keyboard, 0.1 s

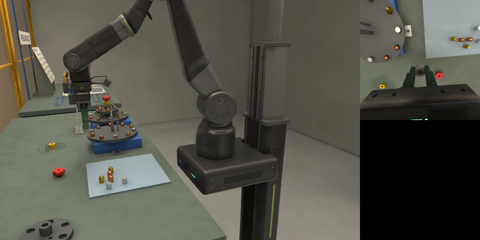R -338 274 931, 0 100 -1, 35 0 -94, 23. Base. Camera 417, -1 27 96, 100 2 0

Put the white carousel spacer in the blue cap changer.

> d6 r8 w22 x9
